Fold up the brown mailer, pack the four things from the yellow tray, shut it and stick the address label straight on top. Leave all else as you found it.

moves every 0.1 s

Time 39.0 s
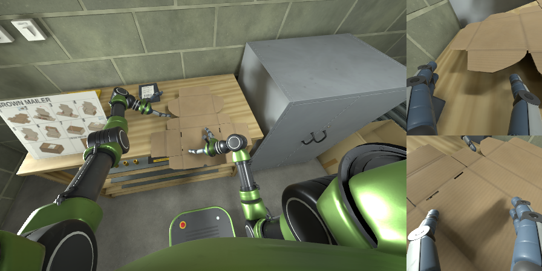C557 R495668349446552566563472573126t500425645i512574647m488574647e554658244 L440658408576537554535546419126t500575645i512426647m488426647e418610312 E490557

R501500494519499502500
R501500495516500502500
R501500496511500501500
hold
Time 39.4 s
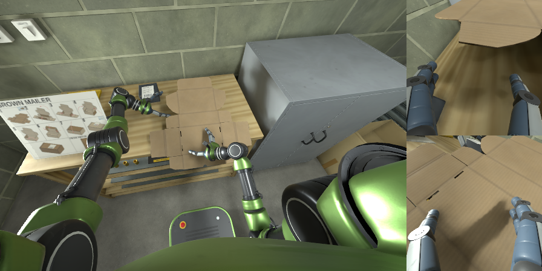C557 R495667348444538574563462567126t500425645i512574647m488574647e556657236 L440658408576537554535546419126t500575645i512426647m488426647e418610312 E490557

hold
hold
hold
hold
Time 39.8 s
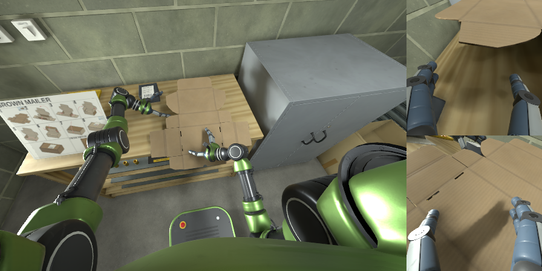C557 R495667348444536574563461567126t500425645i512574647m488574647e556657235 L440658408576537554535546419126t500575645i512426647m488426647e418610312 E490557

hold
L501498500
hold
L502498500
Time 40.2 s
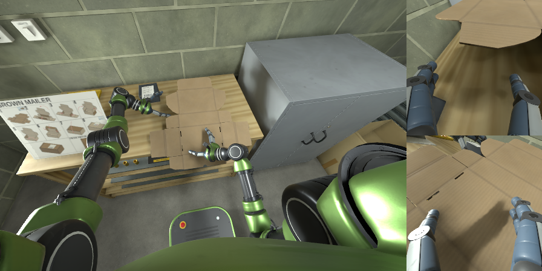C557 R495667348444536574563461567126t500425645i512574647m488574647e556657235 L440658408576537554535546419126t500575645i512426647m488426647e418610312 E490557

hold
hold
Rt500499500
hold
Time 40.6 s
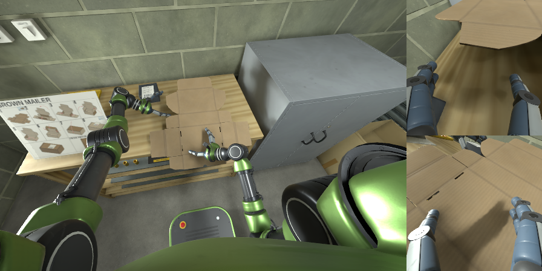C557 R495667348444536574563461567126t500425645i512574647m488574647e556657235 L441658408576537554535546419126t500575645i512426647m488426647e418610312 E490557

L503501498499500498500
L512504497497497492500
L522508495494494486500
L530512493492492481500
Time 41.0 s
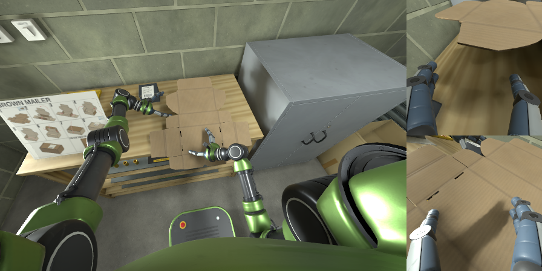C557 R495667348444536574563461567126t500425646i512574647m488574647e556657235 L443659408577534555540541418126t500575645i512426647m488426647e419610312 E490557

L533512493491492479500
L534513492490492479500
R500501500499500499500 L531511493491492481500
R500501502493501498500 L521508494494494486500
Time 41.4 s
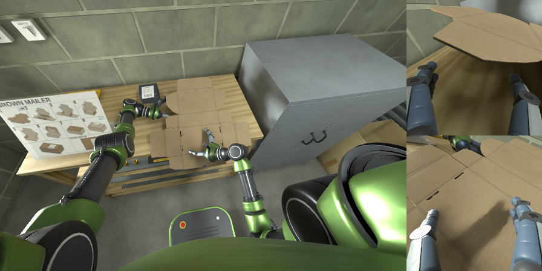C557 R495667348444536574563461567126t500425646i512574647m488574647e556657235 L453663406578523559555522419126t500575645i512426647m488426647e422615310 E490557

R500502504486501497500
R499502506481501496500 L504500498
R499502507477500495500
R499503507476500495500 L501499499500500500500
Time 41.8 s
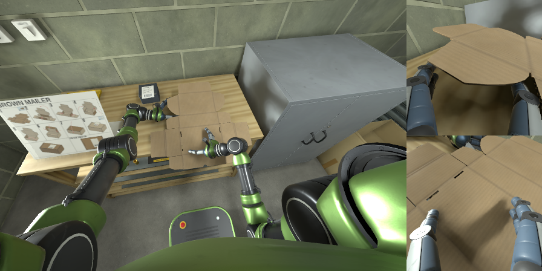C557 R495668349445551567563471573126t500425646i512574647m488574647e554658243 L456664406577519561558516420126t500575645i512426647m488426647e423617309 E490557

R499503507476501495500
R500502506478501495500
R500503504480501497500t500501500
R501508503484500500500
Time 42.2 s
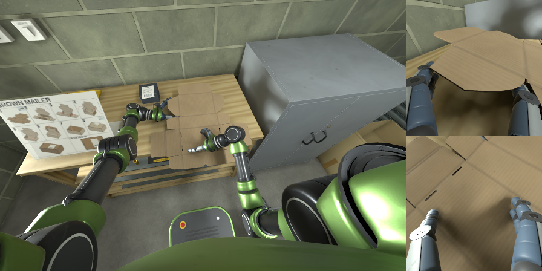C557 R495669351449568553562486577126t500424645i512574647m488574647e552659256 L456664406577519561558517420126t500575645i512426647m488426647e424617309 E490557

R501511502488499502500 L501496497501501500500
R502511501 L503489497507504501500
R502509500495500502500 L505482495513507501500
Rm500498501 L506477494518509502500
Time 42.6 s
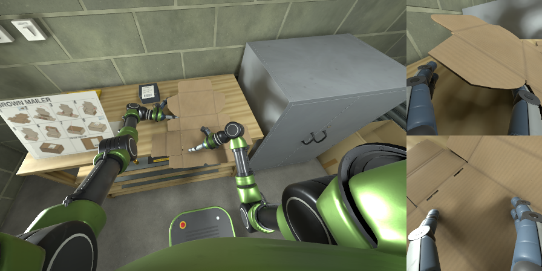C557 R495670351448572547561493579126t500425646i512574647m488576646e551658259 L457662405579515559556522420126t500575645i512426647m488426647e424618309 E490557

L506476492520509502500
Rm500497501 L506475490521508502500
L506475488521507502500
L506475486521507503500
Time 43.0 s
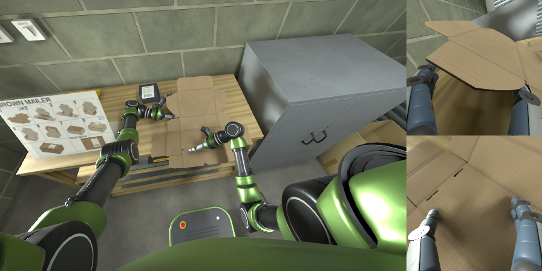C557 R495670351448572546562494579126t500425645i512574647m488576646e551658260 L459655403584504554548542423126t500576645i512426647m488426647e425622305 E490557

Rm500496502 L507476484521507504500
L507477482521507505500
L507477480521507505500
Rm500496502 L508478478521507505500
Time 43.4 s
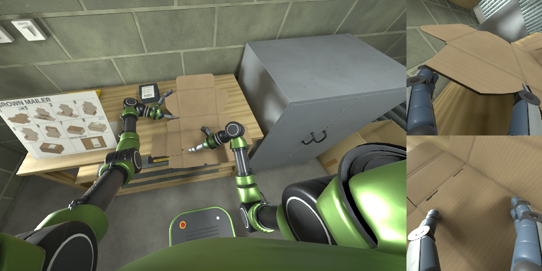C557 R495670351448572546562495579126t500425645i512574647m488575646e551658260 L461647398588497548539562432126t500575645i512426647m488426647e427629300 E490557

L508478475521506505500
Rm500495502 L508478470520505506500
L509479465518503506500t500499501
L509483461514501505500
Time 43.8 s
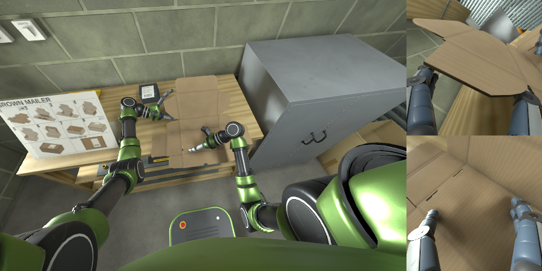C557 R495670351448572546562495579126t500424645i512574647m488575647e551658260 L463641389591492541531578446126t500575645i512426647m488426647e429636292 E490557

L508489458510500503500
Rt500501501 L507496457
L506501460
Rm500495502 L505502472500500500500t500501499
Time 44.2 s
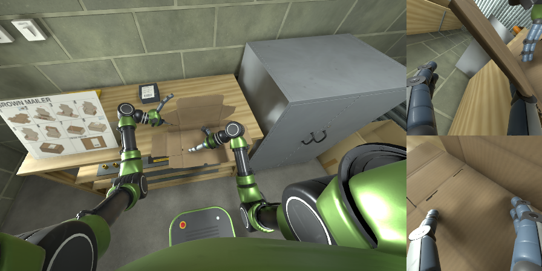C557 R495670352447572546562495579126t500424645i512574647m488575647e551658260 L465638377591492541528584454126t500574647i512426647m488426647e431645280 E490557

Rt500502501 L502501490
L498498516
L495498537498501499500t500503499
Rm500494502 L493504550493501497500t500503499
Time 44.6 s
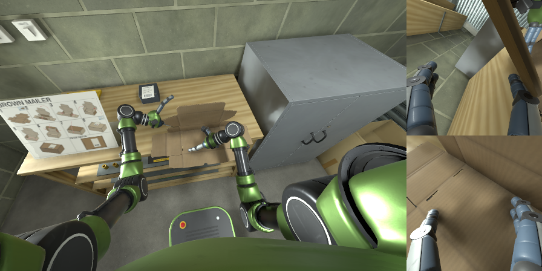C557 R495671352447572546562495579126t500425646i512574647m488575646e551658261 L465638378591492540529584453126t500574646i512426647m488426647e431644282 E490557

Rt500502500 L493509548489501495500t500502499
L495509533490500496500
L497505517
hold
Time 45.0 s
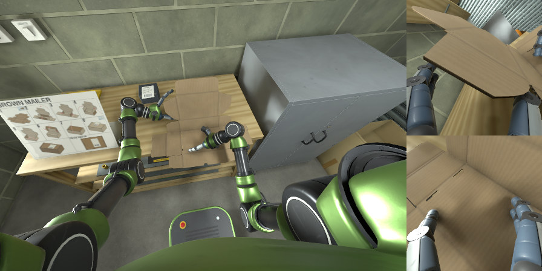C557 R495671351448572546562495579126t500424645i512574647m488575646e551658260 L463641390591491540532577445126t500576645i512426647m488426647e428635294 E490557

hold
Rm500493502
L500500500499500500500t500498500i500502500m500502500
Rt500503502 L499505506494499499500t500489500i500510500m500510500
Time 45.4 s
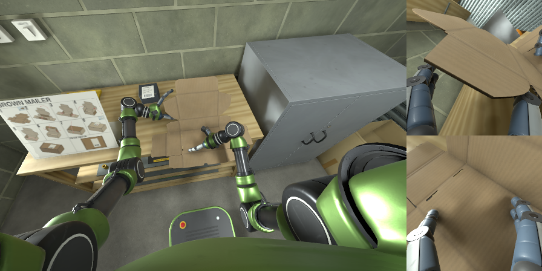C557 R495671352447572546562495579126t500424645i512574647m488575646e551658260 L463641391591492540532577445126t500575645i512427647m488427647e428635294 E490557

L496511515488496497500t500487500i500512500m500512500
Rm500493503 L494518521482494495500t500488500i500511500m500511500
L493521523478493495500t500488500i500511500m500511500
L494522521476493495500t500488500i500511500m500511500
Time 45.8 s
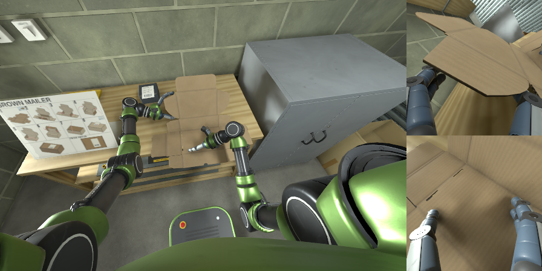C557 R495671352447572546562495579126t500424646i512574647m488575646e551658260 L461646396589494546538566435101t500559646i512441647m488441647e427631299 E490557

Rm500492503 L494522519476493495500t500488500i500511500m500511500
L494523516476493495500t500488500i500511500m500511500
Rt500504501 L495523514476493496500t500488500i500511500m500511500
L496518510481494497500t500488500i500511500m500511500
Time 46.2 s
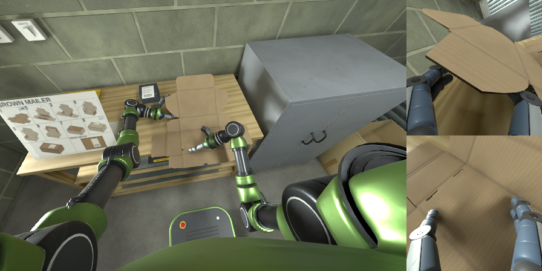C557 R495670352447572546562495579126t500424645i512574647m488575646e551658260 L459653402585502552546545423072t500544646i512455647m488455647e425623305 E490557

L498511506t500498500i500501500m500501500
Lt500489498i500509499m500509499
Rm500491503 Lt500478495i500517497m500517497
Rt500504502 Lt500471492i500523496m500523496
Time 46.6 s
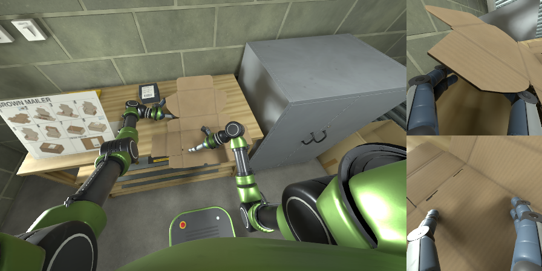C557 R495671352447572546562495579126t500424645i512574647m488575646e551658260 L458656404583506555549537421047t500530644i512466646m488466646e424620307 E490557

Lt500506502i500498501m500498501
Lt500519504
Rm500491504 L501500498499500500500t500524505
L500503490494498497500t500513501
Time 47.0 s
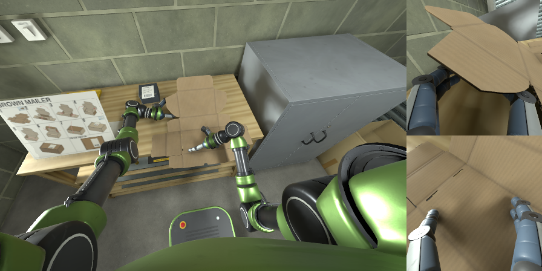C557 R495671352447572546562495579126t500424645i512574647m488575646e551658260 L458656404583507555549536421053t500537646i512466647m488466647e424620307 E490557

Rm500490504 L500506482488496494500t500502500
L500508474483494491500
Rt500505502 L500509470481493490500t500497500
Rm500490503 L501513467481493489500
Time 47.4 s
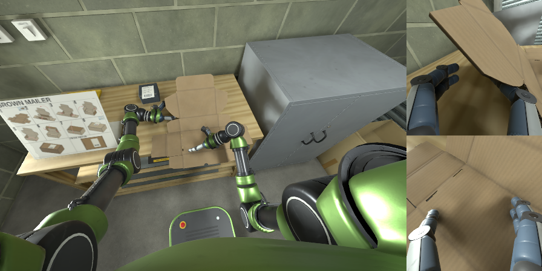C557 R495671351448572546561495579126t500425645i512574647m488574647e551658260 L458658398581510558555520419055t500537646i512465647m488465647e426630299 E490557

R500506500 L501512468481493489500
L500510470481493489500
L500509470481493489500
L500510470481493489500t500501499
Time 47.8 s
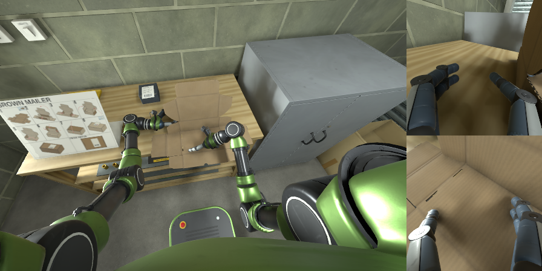C557 R495670352447572546561495579126t500424645i512574647m488574647e551658260 L458662389577513562563497422055t500537646i512465647m488465647e428641286 E490557

L500509469481494489500
L500509469481494489500t500501499
L499508469483494490500
L498502468488496495500
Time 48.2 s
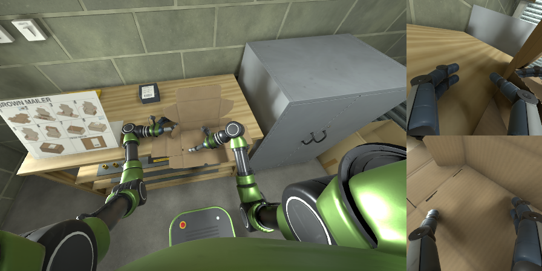C557 R495671352447572546561495579126t500425645i512574647m488574646e551658260 L457665380575518564566474430055t500537645i512465647m488465647e431648275 E490557

Rm500489503 L497495467495498500500t500501500
L498489466501500505500
L502487467505502508500
Rt500506502 L506486469506503510500t500505501
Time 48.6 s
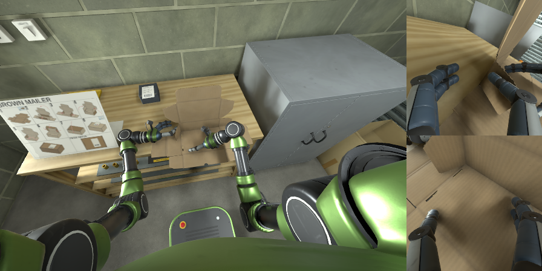C557 R495671352447572546561495579126t500424645i512574647m488575646e551658260 L456663369573522565568473432052t500534645i512465647m488465647e433653264 E490557

Rm500489504 L511486471507503511500t500505501
L515487473507503511500t500505501
L520488475507503511500
Rm500488504 L525490480507503510500t500501501
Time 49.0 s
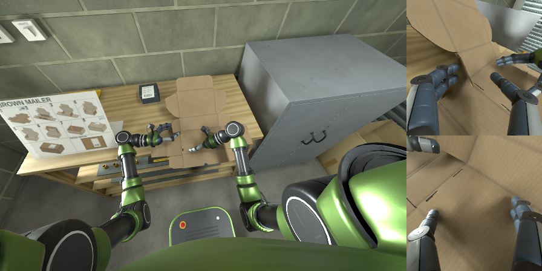C557 R495671352447572546561495579126t500425645i512574647m488575646e551658261 L460659361572526564568486428057t500539646i512464647m488465647e436656257 E490557

L530491485506504510500t500498500
L533493491
L536494497
Rm500488505 L535497503500501500500i500502500
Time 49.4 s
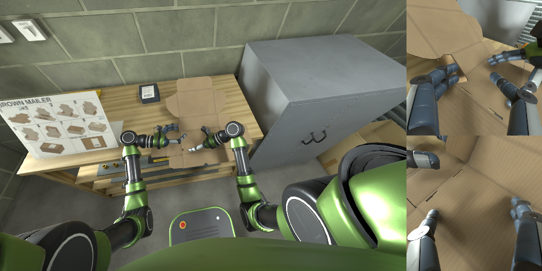C557 R495671352447572546561495579126t500425645i512574647m488575646e551658261 L470657357572529563567496426056t500537646i512463647m488465647e439657253 E490557

L533499508498500498500i500502499
Rt500505503 L529503511496500497500
Rm500488504 L526506514496500496500
L523509516495500496500
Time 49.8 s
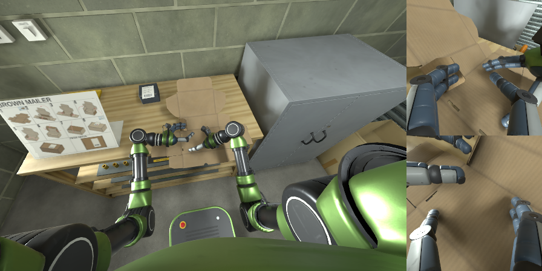C557 R495670352447572546562495579126t500425646i512574647m488574647e551658261 L480657360573529562567492426055t500537646i512465646m488464647e440656254 E490557

Rt500505502 L519511517496499496500i500499501
L515512516496499497500m500501500
Rm500488503 L511513516497499497500
L508513514497500498500
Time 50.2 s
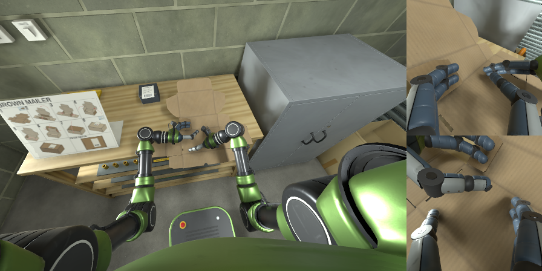C557 R495670352448572546562495579126t500425646i512574647m488574647e551658261 L485661365573529562567486427056t500537646i512464647m488464647e441655259 E490557

Rt500505501 L505513513497499498500
L503509509
L501504503
Rm500488504 L498494493501500501500m500499500
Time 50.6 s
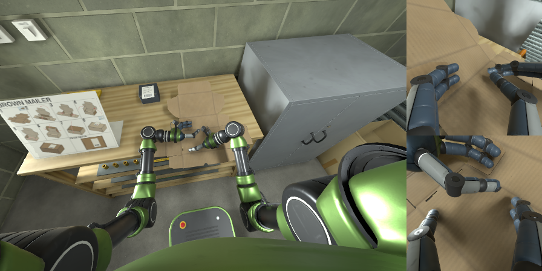C557 R495671352448572546562495579126t500425645i512574647m488574646e551658261 L486664369573529562567483428055t500537646i512464647m488465647e441655261 E490557

L492485483503501503500
L482479474506501505500
L471478470507501506500
L457485472507501506500
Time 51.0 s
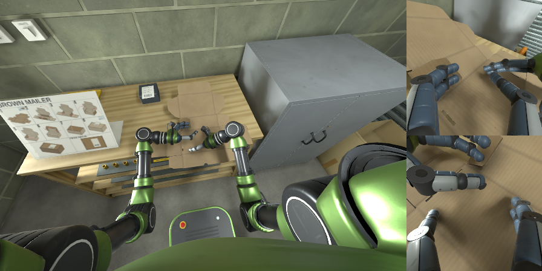C557 R495671352448572546562495579126t500425645i512574647m488574646e551658260 L482659362573529562567489427055t500537646i512464647m488465647e441656256 E490557

L449491478506501505500
Rt500505502 L458497487504501503500
L474499493
hold
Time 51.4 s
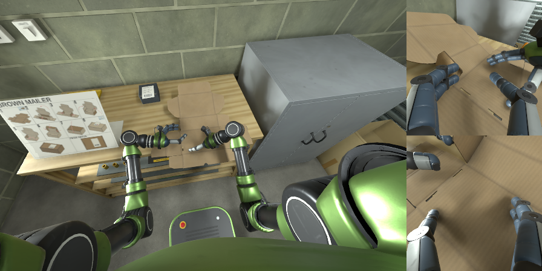C557 R495671352448572546562495579126t500425645i512574647m488574646e551658261 L468657357572529563567496426055t500537646i512464647m488465647e439657253 E490557

hold
hold
Rt500504503
hold
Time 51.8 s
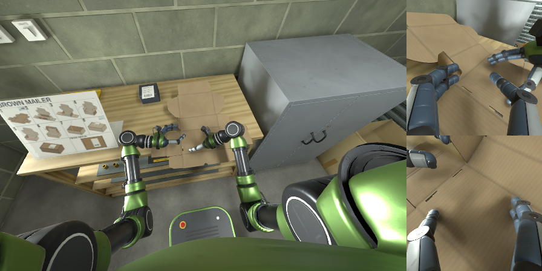C557 R495670352448572546562495579126t500425645i512574647m488574646e551658261 L467657357572529563567496426055t500537646i512464647m488465647e438657253 E490557

hold
L500500501
Rm500488505
Rt500504501
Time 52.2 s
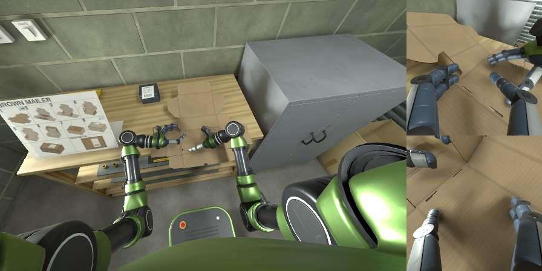C557 R495670352447572546562495579126t500425646i512574647m488574647e551658261 L467657357572529563567496426055t500537646i512464647m488465647e438657253 E490557

hold
Rm500488504 L500500500
Rt500504501
Rt500504501m500488503
R503496495497502502500t500504501 L489498498501497499500t500508500i500492500m500491500
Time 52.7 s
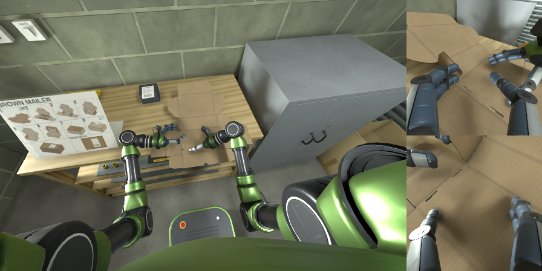C557 R495670352448572546562495578126t500425646i512574647m488574647e551658261 L467657357572529563567496426055t500537646i512464647m488465647e438657253 E490557

R510477487494506504500 L468494494502493498500t500516500i500483500m500483500
R517461479490511506500m500489503 L453489490501487498500t500523500i500476500m500476500
R520452474487514507500t500498500m500498501 L449486486498482500500t500525500i500477500m500474500
R520458472485516505500t500497499m500508498 L460486484493480501500t500523499i500477499m500481500
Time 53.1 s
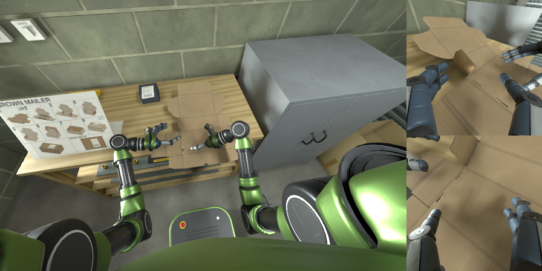C557 R499662347449573545569504573123t500428647i512574647m488564650e552658257 L456654354565527571574495433102t500560646i512441648m488441647e438657248 E490557

R517468473483516503500t500497499m500510497 L477488485488481502500t500515499m500487499
R515479476482516502500 L493490488484482503500m500492499
R513486478481516501500 L506492489482484504500
R512492479480515500500 L515492490481485505500m500498500
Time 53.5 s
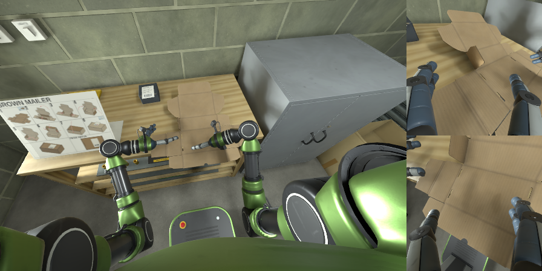C557 R504653339454580539580519557126t500425646i512574647m488573647e552659255 L450651351549540577586489451126t500575645i512426647m488426646e440658242 E490557

R512495479480515499500 L520491491480486505500
R511498479480514498500 L525491492480487505500
R511501478480514498500 L529491493480488505500
R512505478480514497500 L531490494480488506500
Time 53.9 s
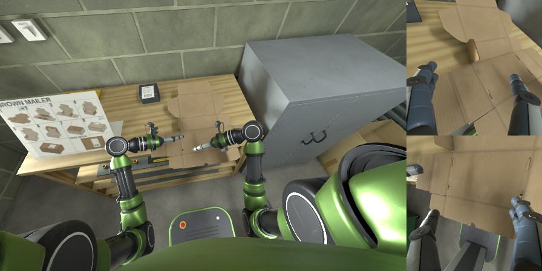C557 R508652332460588527588528538126t500425646i512574647m488573647e552659254 L457649349535560572593485467126t500575645i512426647m488426646e442658240 E490557

R513508476480515497500 L533489496480488506500
R515512474480515496500 L535487497480487506500
R516517471480515496500 L537486499480487505500
R519524467482515493500 L539486500480487505500
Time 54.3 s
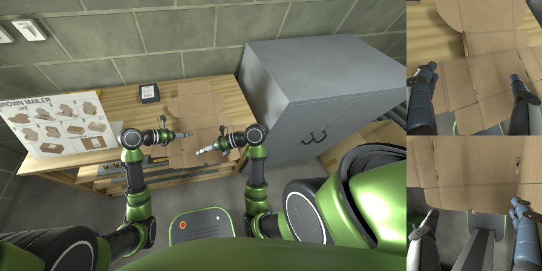C557 R512656324467593513594531517126t500425646i512574647m488573647e553659250 L467646348521576561598486483126t500575645i512426647m488426646e443658247 E490557

R523533463483515491500 L540486502480487506500
R526540463485514487500 L542487505480487506500
R529543467488513484500 L545489508480488506500
R532540476491511481500 L548497512480489507500
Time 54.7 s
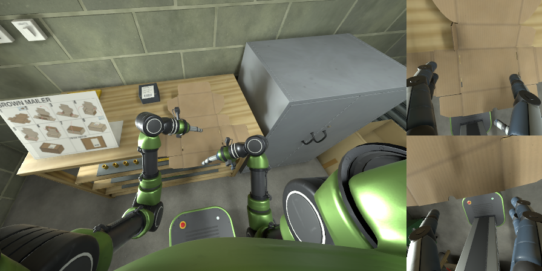C557 R520668313479598501598521497126t500425646i512574647m488573647e553657236 L480643349508589545600491500126t500575645i512426647m488426646e448654262 E490557

R536533486495511479500 L550509517480491508500
R540524496499512479500 L547525520482494507500
R544514502504514481500 L540542521486498506500
R538506505507513486500 L530555520
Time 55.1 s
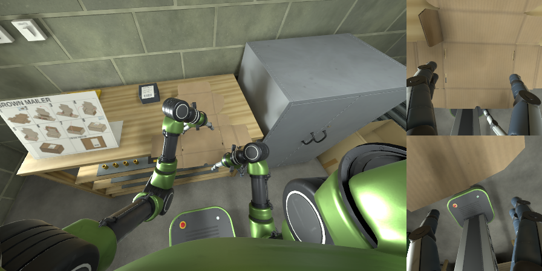C557 R533677310501600499599499484126t500425646i512574647m488573647e553656229 L494649354497597526600500509126t500575645i512426647m488426646e457648274 E490557

R525502503 L521565517496502502500
R512500501 L512561513
L505548507500502500500
R500499503 L501532503
